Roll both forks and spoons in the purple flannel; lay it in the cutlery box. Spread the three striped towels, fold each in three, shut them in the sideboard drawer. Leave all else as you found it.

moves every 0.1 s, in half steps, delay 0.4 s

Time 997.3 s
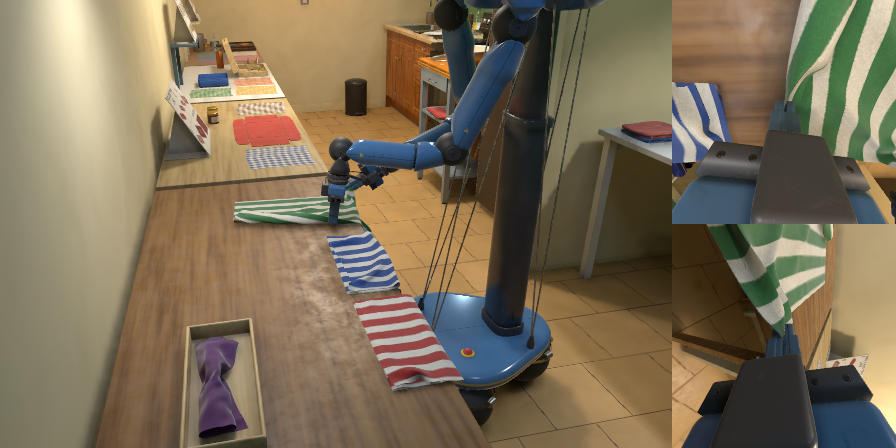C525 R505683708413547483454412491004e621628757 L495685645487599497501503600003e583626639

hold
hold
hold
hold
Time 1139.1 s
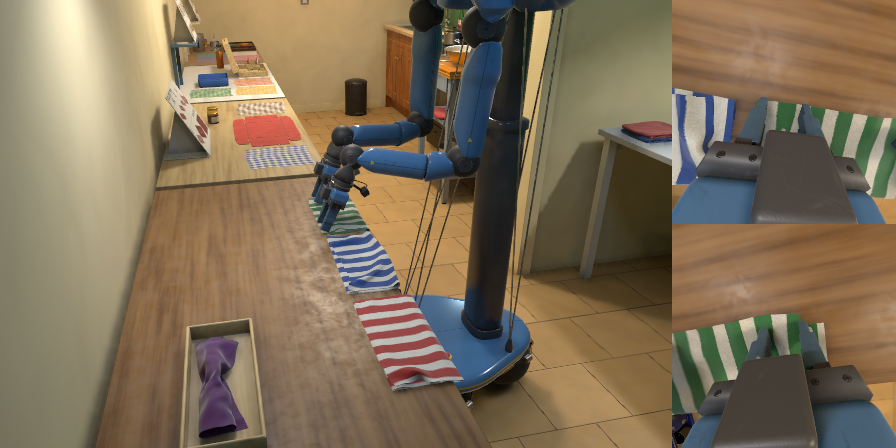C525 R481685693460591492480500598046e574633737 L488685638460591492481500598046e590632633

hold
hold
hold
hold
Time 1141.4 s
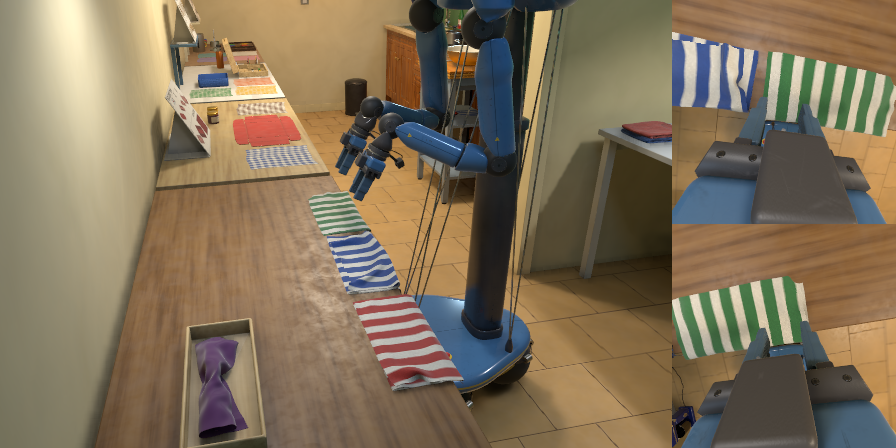C525 R503662698454589491481500598046e591630750 L514662642454588491481500598046e615630627

R500500500
hold
hold
hold
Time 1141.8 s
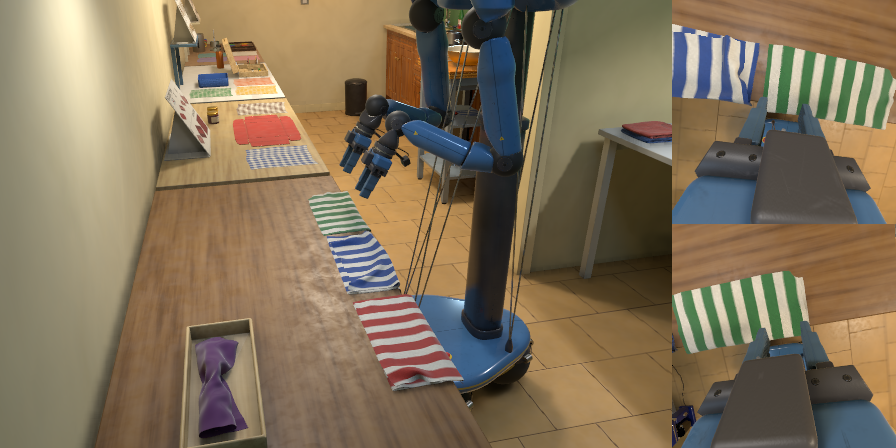C525 R506661699454588491481500598046e593630752 L517661643454588491481500598046e618630625

R503500500
hold
hold
hold
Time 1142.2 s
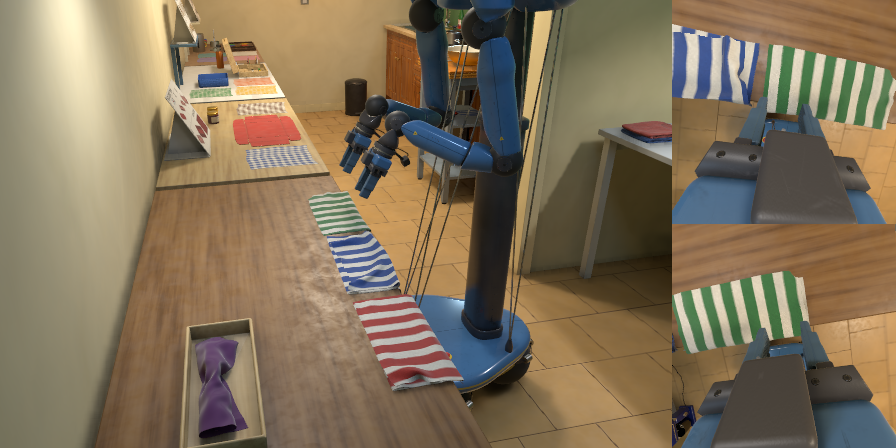C525 R506661699454588491480500598046e593630752 L517661643454588491481500598046e618630625

B499501500
B498504500
R500498500 B497507500
B495511500
B493516500
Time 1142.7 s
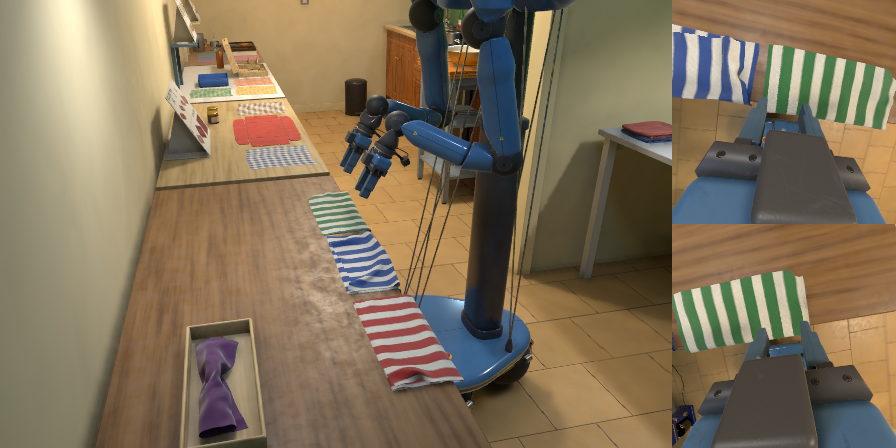C525 R506661699454588491480500598046e593630752 L517661643454588491481500598046e618630625

B492520500
B491523500
B490526500
B488529500
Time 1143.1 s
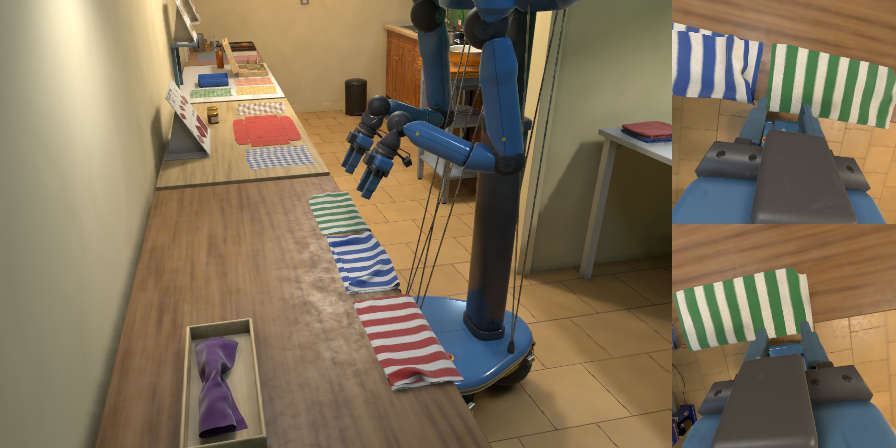C525 R508661695454589491480500598046e596630748 L519661640454588491481500598046e621630621

B487533500
B485536500
B484538500
B483540500
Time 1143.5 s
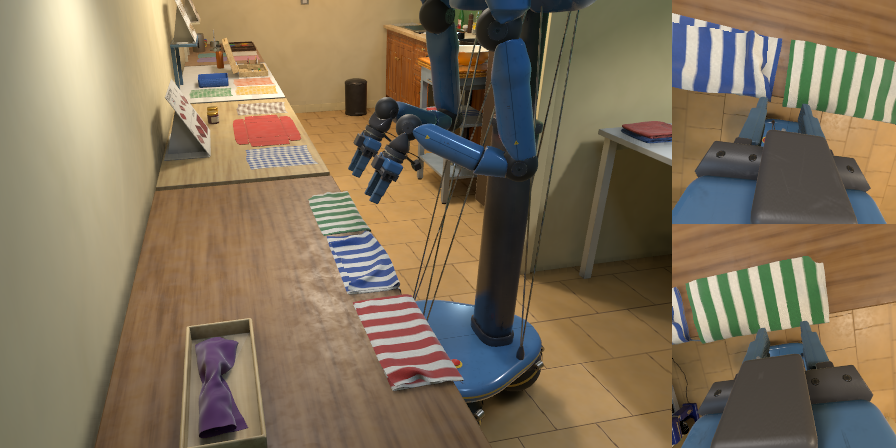C525 R515661685454588491480500598046e603630738 L526661630454588491481500598046e628630611

B483543500
B482544500
B482545499
B481547499
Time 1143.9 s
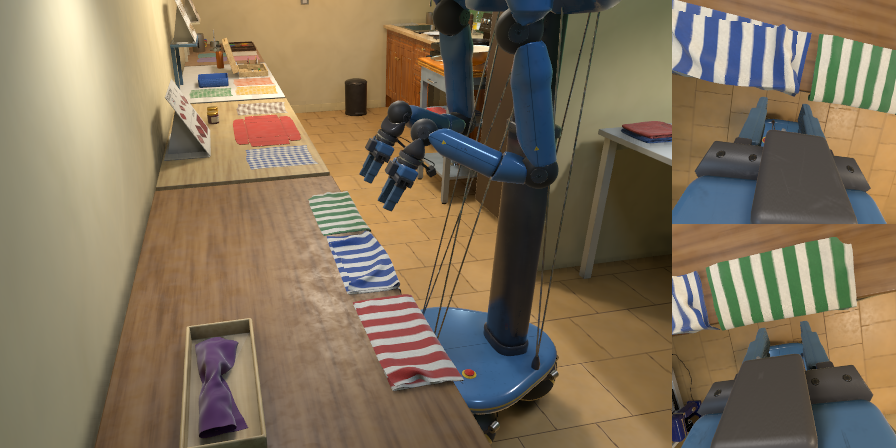C525 R525661671454588491480500598046e613630722 L536661615454588491481500598046e638630595

B481548500
B480548500
B480549500
B480549500
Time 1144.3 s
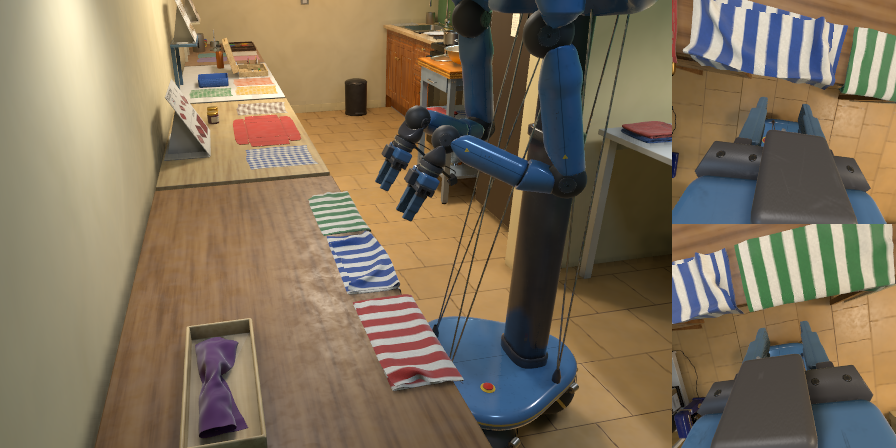C525 R535661655454588491481500598046e622630709 L546661600454588491481500598046e647630582

B481548500
B481547500
B481546500
B482544500
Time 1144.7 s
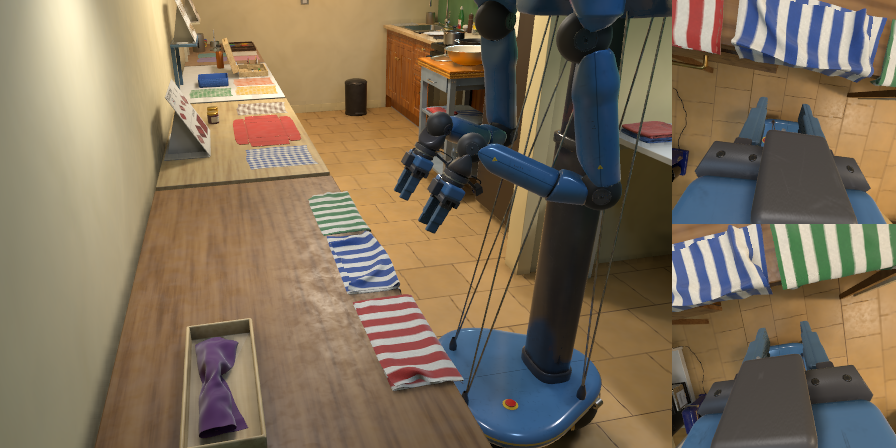C525 R548661635454588491481500598046e635630689 L559661580454588491481500598046e659630562

B483542500
B483541500
B484539500
B486536500
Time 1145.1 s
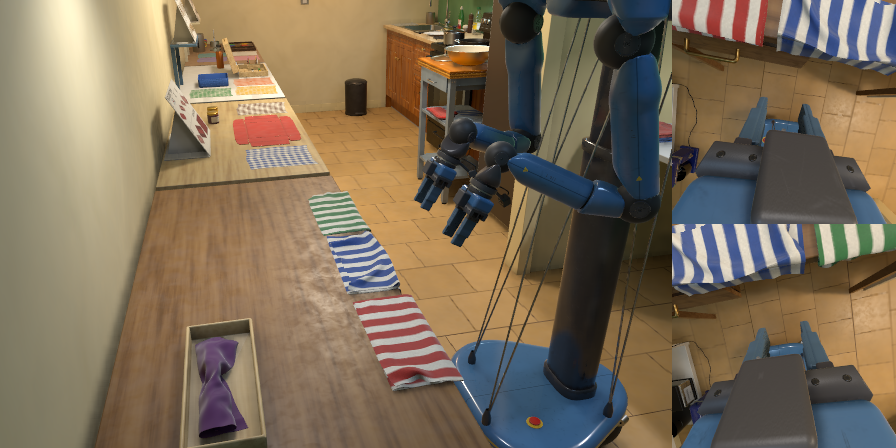C525 R561661616454588491481500598046e648630670 L571661561454588491481500598046e672630543

B487533500
B488530500
B489526500
B490523500
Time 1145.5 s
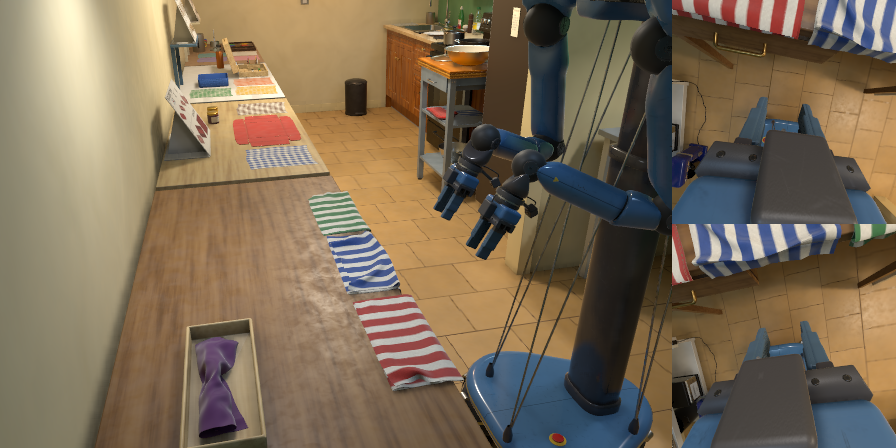C525 R573661598454588491481500598046e661630650 L584661542454588491481500598046e685630523

B492520500
B494516500
B495512500
B496508500
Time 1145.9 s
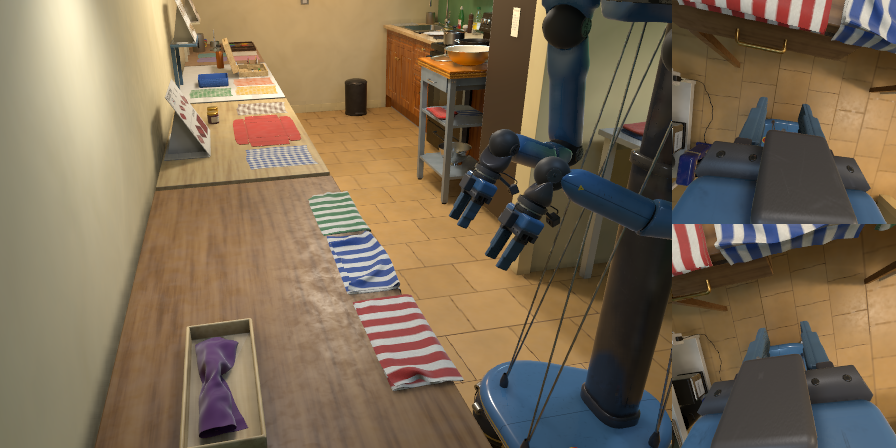C525 R580661586454588491481500598046e668630639 L591661531454588491481500598046e692630512

B498504500
hold
hold
hold
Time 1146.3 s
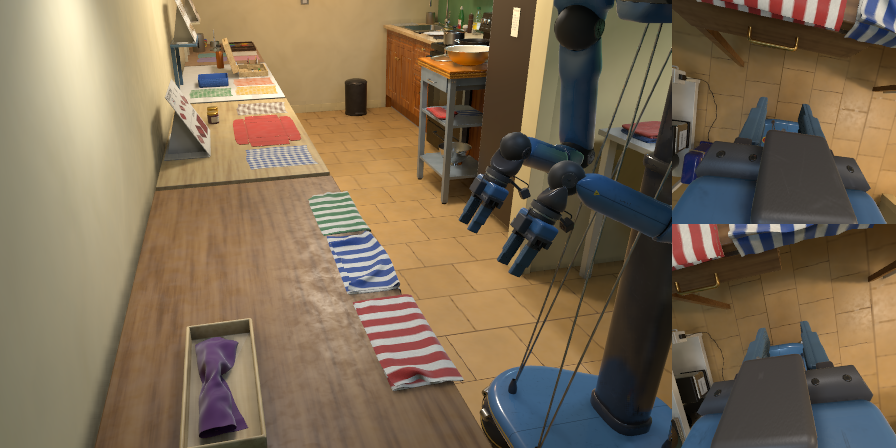C525 R584661580454588491481500598046e671630634 L595661525454588491481500598046e695630507

hold
hold
L501502498497502500504
L500506497494506501500
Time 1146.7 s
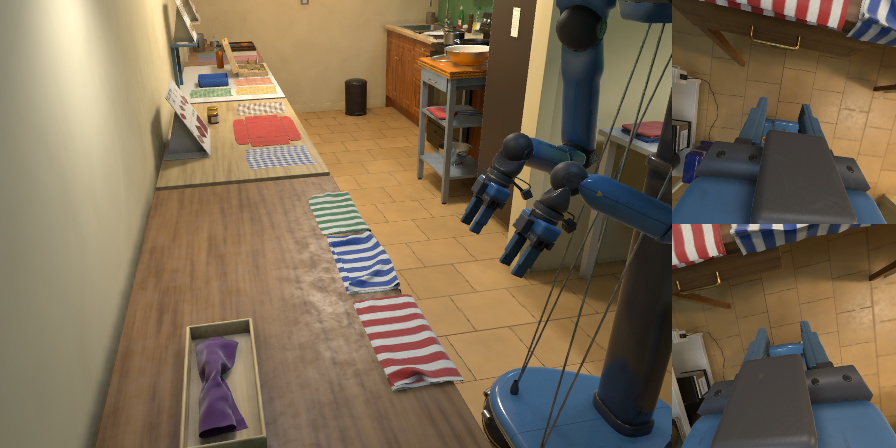C525 R585661580454588491481500598046e672630633 L595661525454588491481500598046e696630506

L496512495490514503500
L495518494486520505500
L493524492484524505500
L493526490481526506500
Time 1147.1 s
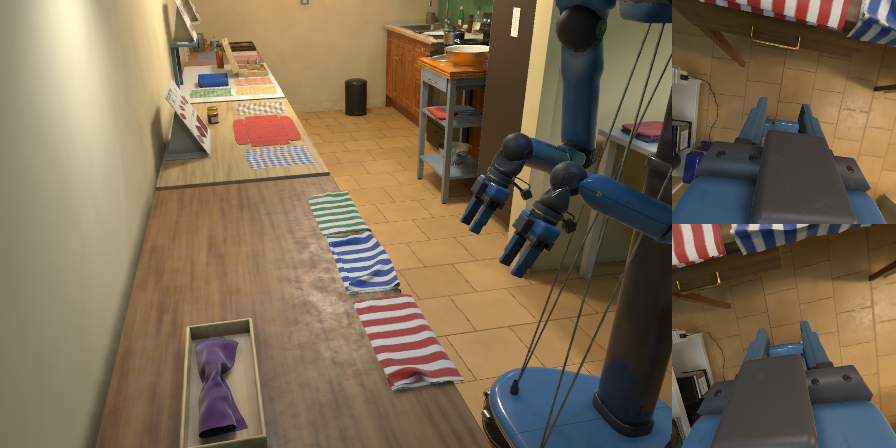C525 R585661580454588491481500598046e672630633 L595661524454588491481501598046e696630506

L494526488478526506500
L492526491478526506500
L490528490478528506500
L490528487480528507500
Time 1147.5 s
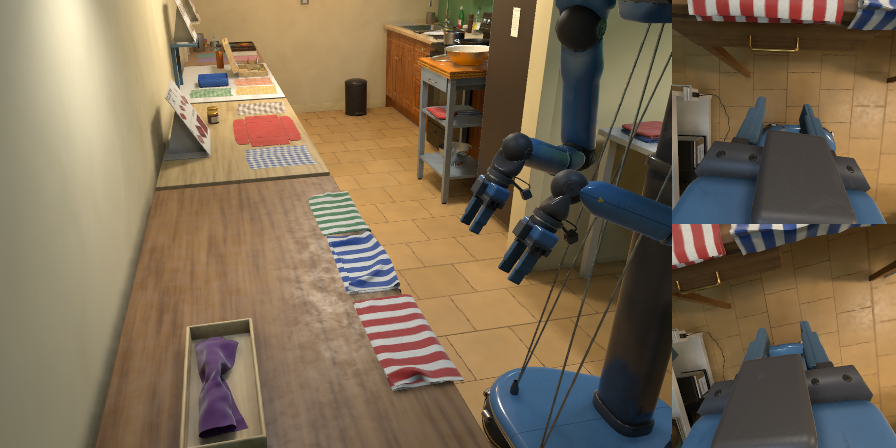C525 R585661580454588491481500598046e672630633 L594665523450586489495510599050e699629505

L490528487480528507500
L488528489481526506500
L488528489479526504500
L488528489478528506500
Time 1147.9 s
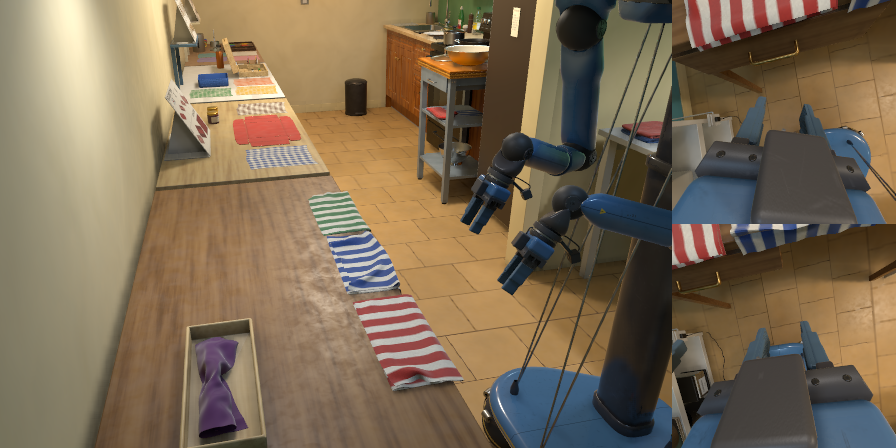C525 R585661580454588491481500598046e672630633 L592671521443581486515527595050e701628505

L488528489476526505500
L488530486475522504500
L485530486474522505500
L485530486474522505500
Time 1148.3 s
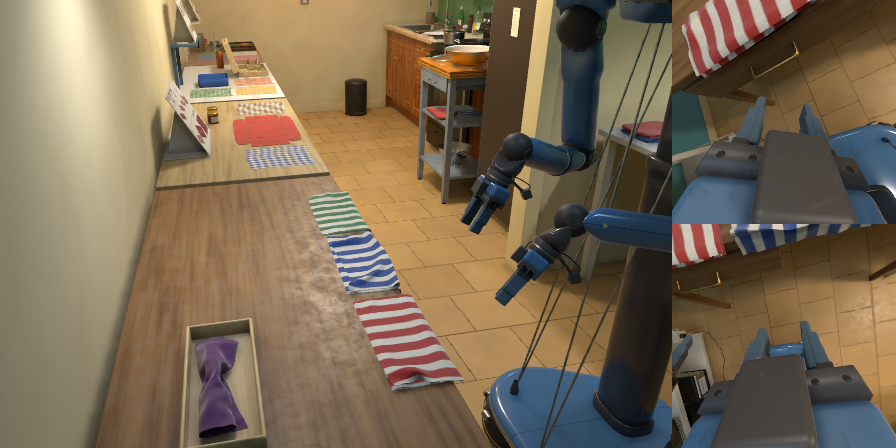C525 R585661580454588491481500598046e672630633 L589679518436576487535544583050e704627506

L485530486475522504500
L484530485475522504500
L482530484474522505500
L482530484474522505500
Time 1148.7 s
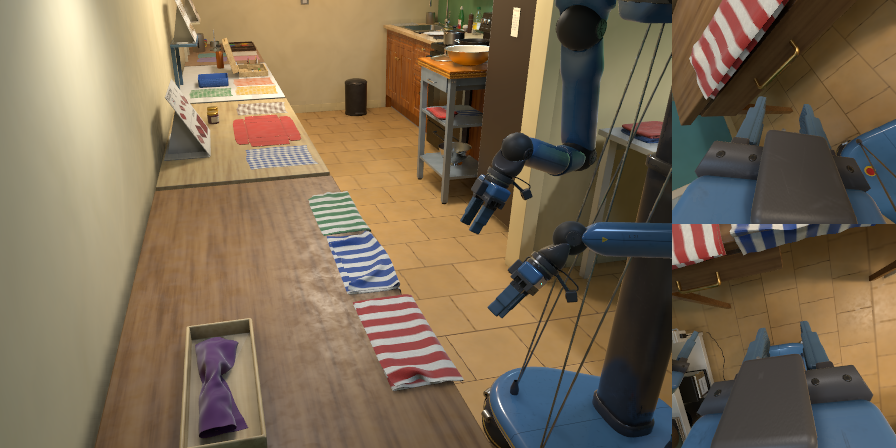C525 R585661580454588491481500598046e672630633 L586685515431571485546559567050e703628507

L482530484473522502500
L482530484475522504500
L482528487476520505500
L484524488480516503500
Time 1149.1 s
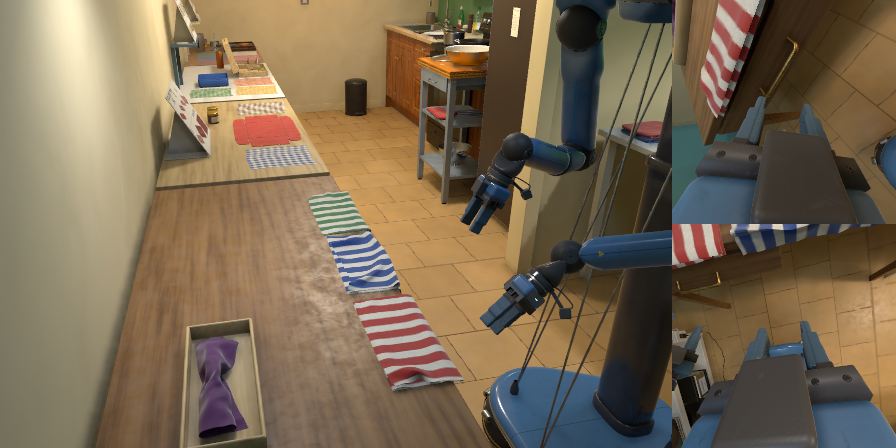C525 R585661580454588491481500598046e672630633 L582692512426565483553572545050e701629509

L489516492486510502500
L494510495492506501500
hold
hold
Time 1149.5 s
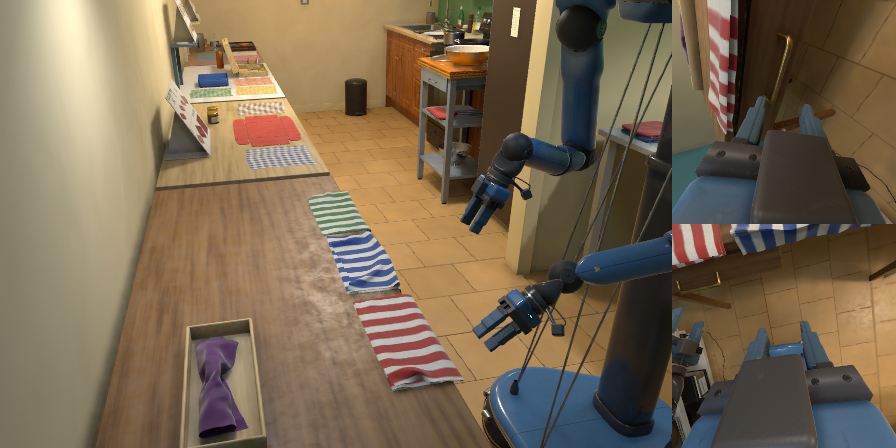C525 R585661580454588491481500598046e672630633 L578699509421560484556580521050e697630511

L501500498500500500500
hold
L502500501
hold
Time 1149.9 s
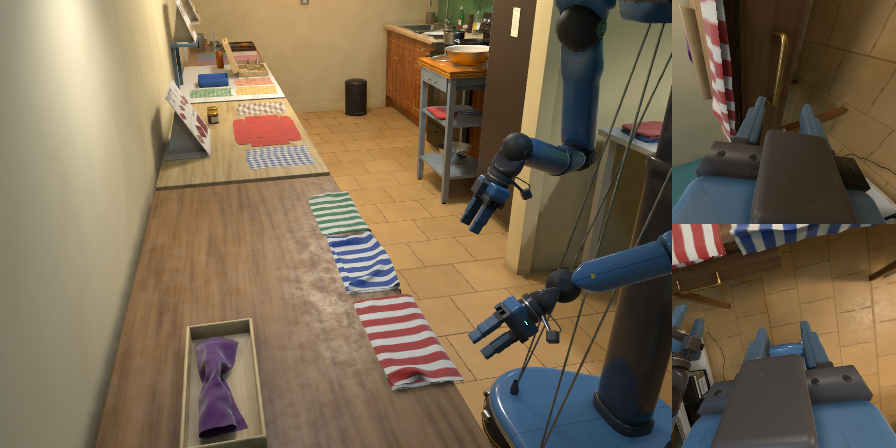C525 R585661580454588491481500598046e672630633 L576701507420558484556582512050e694630512

hold
hold
R500498500 L498498499
Re497512498 Le504510501
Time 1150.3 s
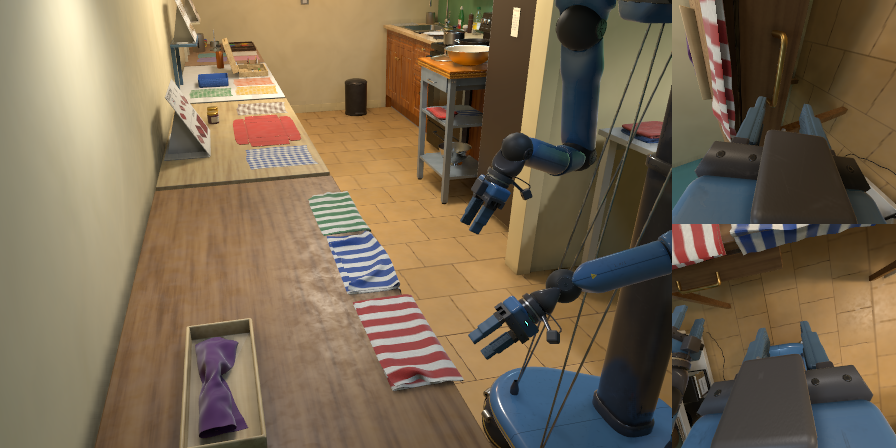C525 R585661580454588491481500598046e672630633 L577701507420558484556582512050e695630512

Re495522496 L500498500e510518500
Re492530494 Le513524500
Re490534493 Le513526500
Re489538492 Le513530500
Re486542489 Le513534500
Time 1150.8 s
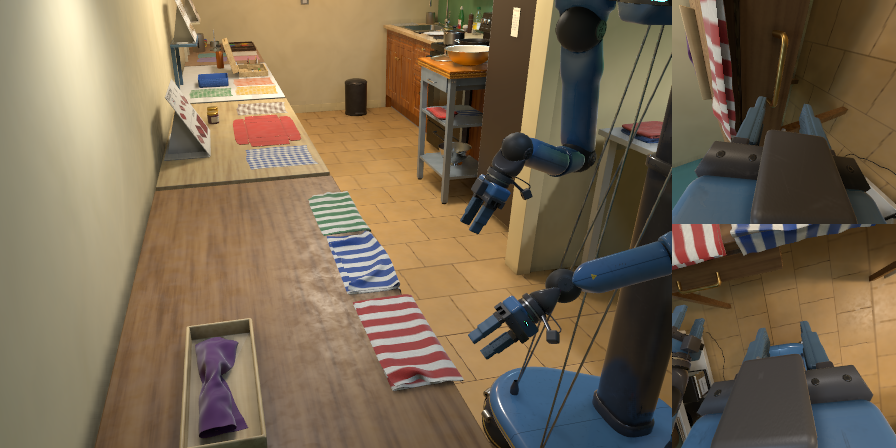C525 R585661580454588491481500598046e671631633 L577701507420558484556582512050e695631512

R500498500e484544488 Le513536500
Re482544487 Le513536500
Re481542486 Le510534500
Re482538487 Le508532499
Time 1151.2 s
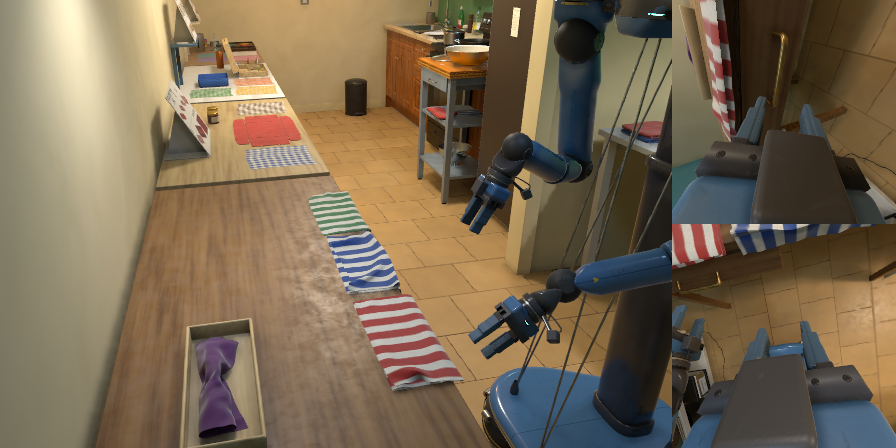C525 R585661580454588491481500598046e670638632 L577701507420558484556582512050e698637512

Re484534488 Le506528499
R500500500e486528489 L500502500e506524499
R500502500e489520492 Le503518500
Re494512495
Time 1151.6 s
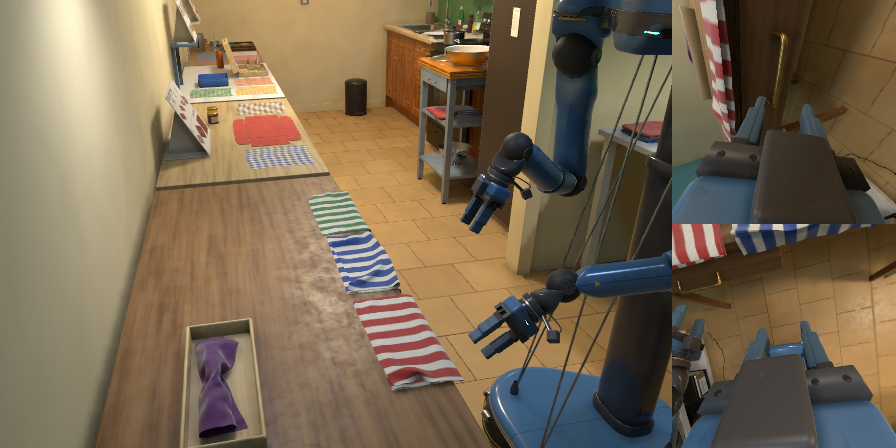C525 R585661580454588491481500598046e666648629 L577701507420558484556582512050e701645511

hold
hold
L498500499500500500486
L492502501
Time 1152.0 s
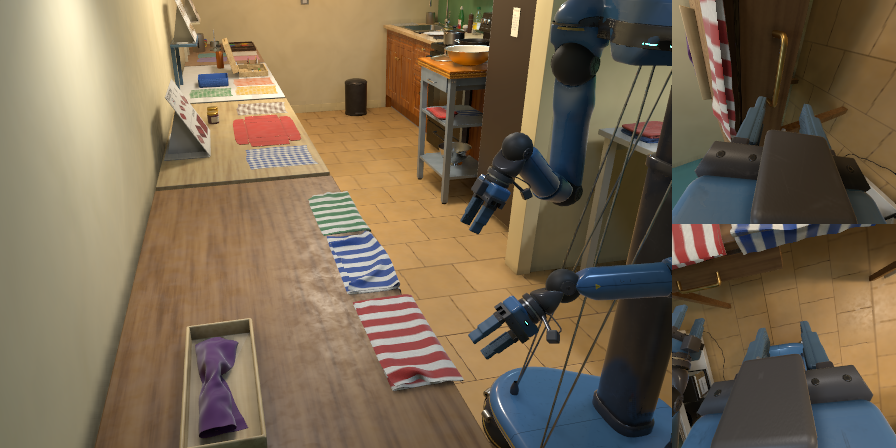C525 R585661580454588491481500598046e663654626 L577701507420558484556582512050e702651511

L483504502500500497500
L469508502500500493500
L454512501501500488500
L449516502502500487500
L450516500504500485500
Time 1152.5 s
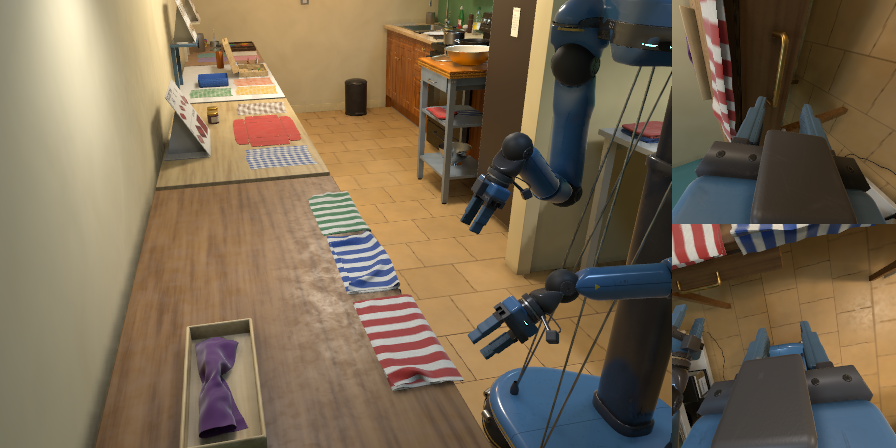C525 R585661580454588491481500598046e663654626 L575701507420558484557582512050e700651511

L457518498503500490500
L464518495500502493500
L469518494
L472518494
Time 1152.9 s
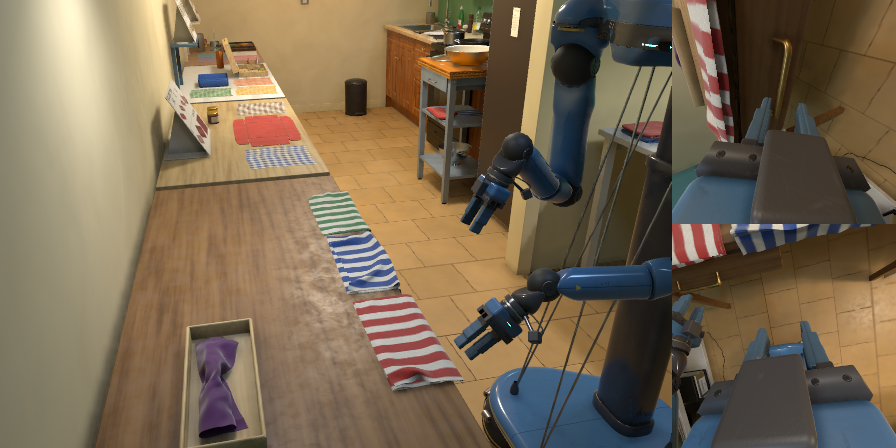C525 R585661580454588491481500598046e663654626 L567704508424563485562577512036e690654512

L476520495
L481520496
L487518498
L491516498
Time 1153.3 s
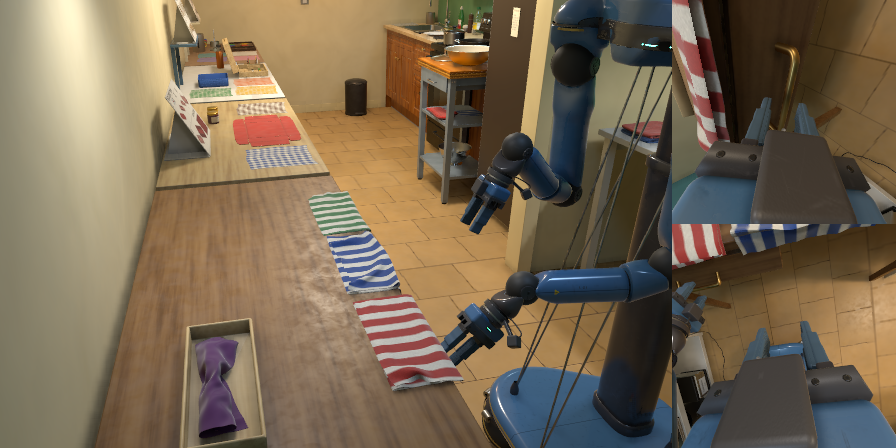C525 R585661580454588491481500598046e663654626 L557709507428568486567573512036e677655513

L496512499
L498506499
hold
hold
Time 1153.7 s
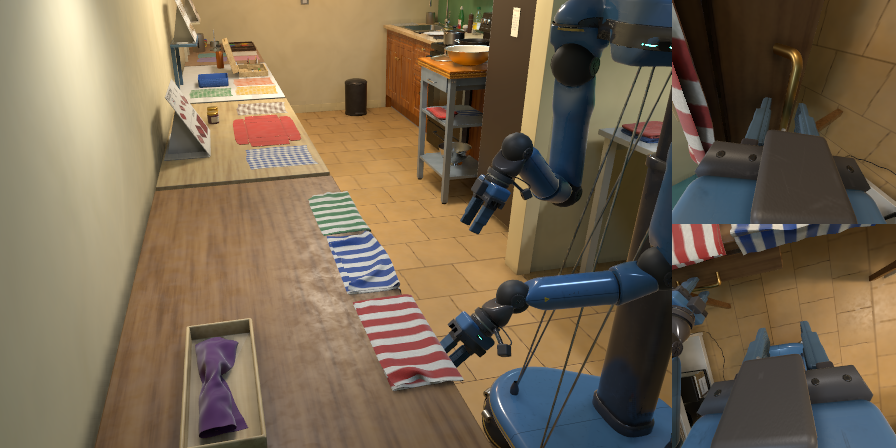C525 R585661580454588491481500598046e663654626 L553713506428568486567573512036e673655513

hold
L500500500500500500493
hold
hold
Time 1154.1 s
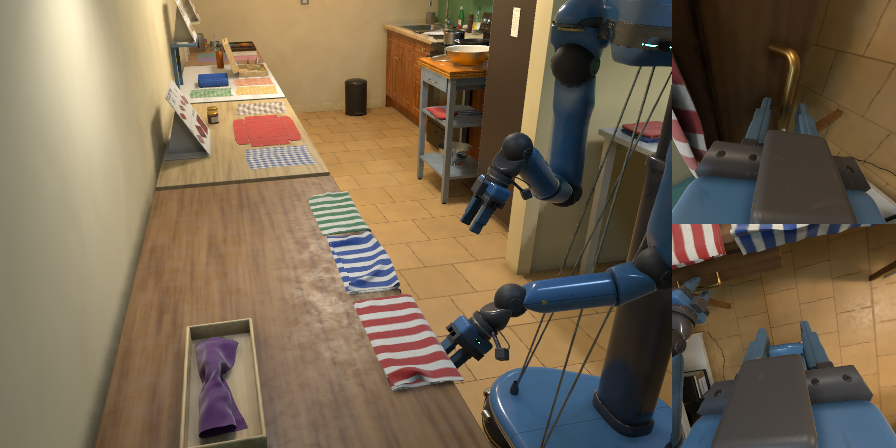C525 R585661580454588491481500598046e663654626 L553714506428568486567573512036e673655513

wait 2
L500500500500500500493
hold
L500500500500500500493
hold
L500498500500500500494
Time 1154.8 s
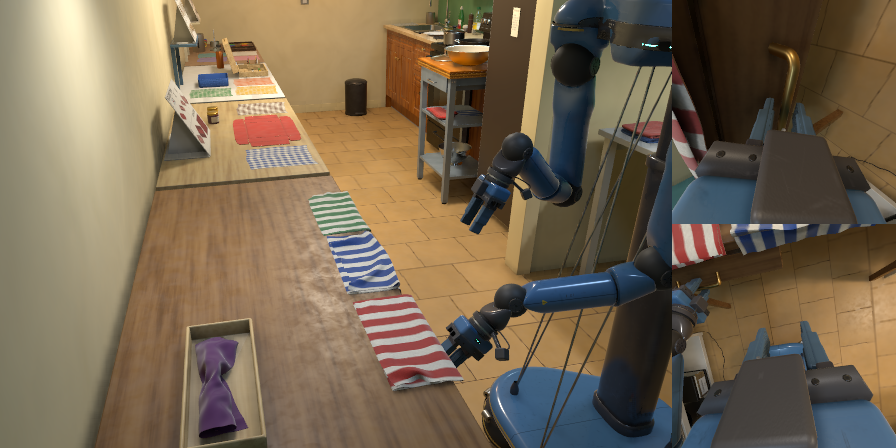C525 R585661580454588491481500598046e663654626 L553714506428568486567573512023e673655513

hold
L502500501500500500496
hold
L502500501498500499496
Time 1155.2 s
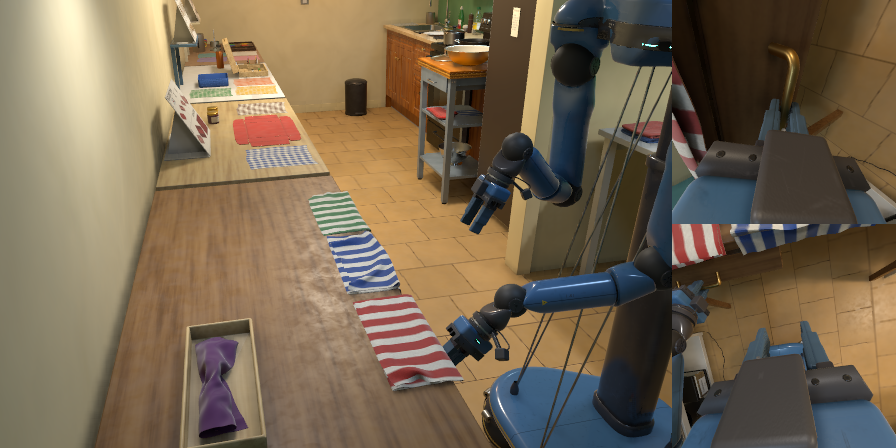C525 R585661580454588491481500598046e663654626 L553715506428568486567573512015e672655513

hold
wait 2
L504500501
L509500502
L515500504
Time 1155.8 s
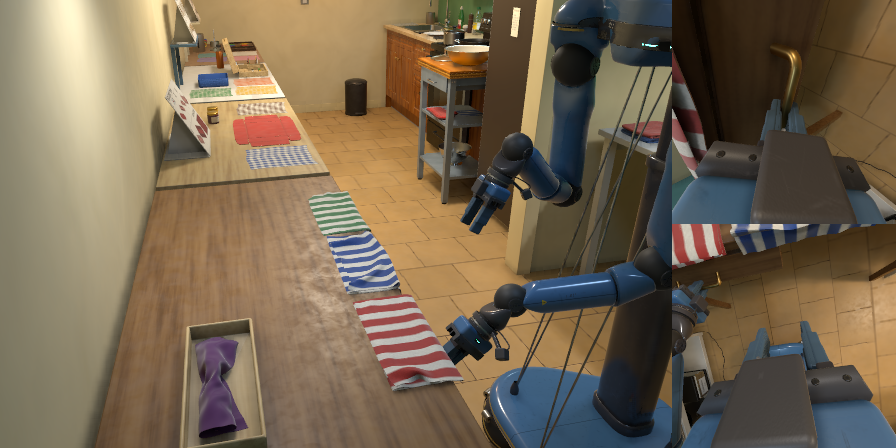C525 R585661580454588491481500598046e663654626 L553714506428568486567573514012e672655513

L519500504
L524500505
L525500506
L527500508
L530500507
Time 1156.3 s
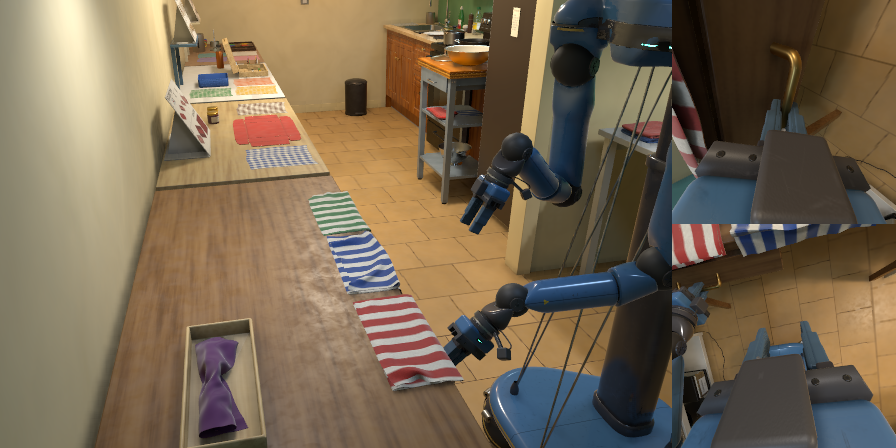C525 R585661580454589491481500598046e663654626 L555714506428568486567573514012e675655513

L532500507
L534500508
L536500509
L537500508
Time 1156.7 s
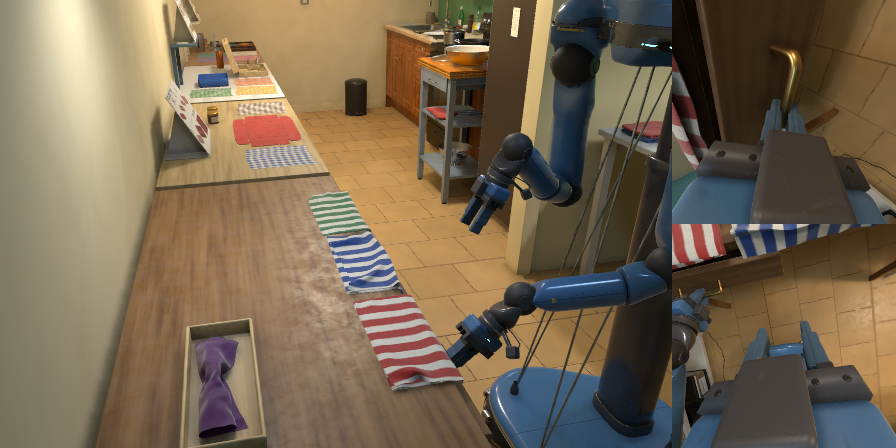C525 R585661580454589491481500598046e663654626 L559714507428568485567573514012e678655513

L538500509
L543500510
L544500511
L546500509
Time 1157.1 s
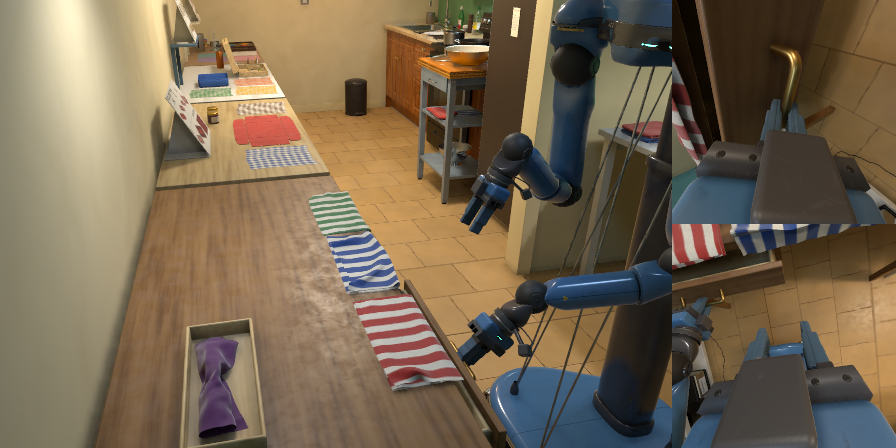C525 R585661580454589491481500598046e663654626 L567714508428568485567573514012e685654513

L547500510
L552500511
L553500512
L553500512
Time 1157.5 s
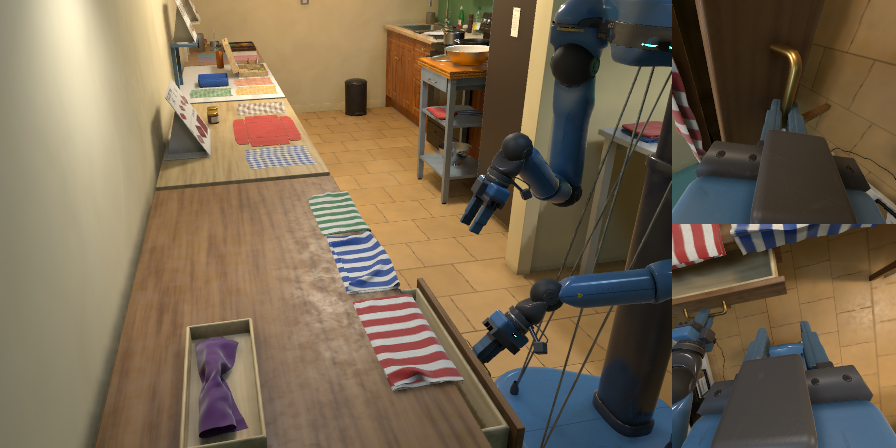C525 R585661580454589491481500598046e663654626 L576714510428568485567573514012e693653511

L556500512
L560500513
L562500514
L558500513
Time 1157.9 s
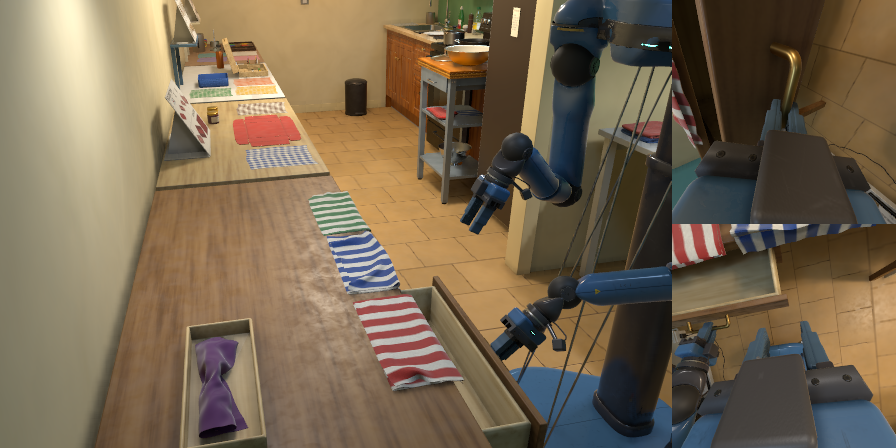C525 R585661580454589491481500598046e663654626 L588714513428568485567573514012e705650507

L549500512500504500500
L536500509
L524500505
hold
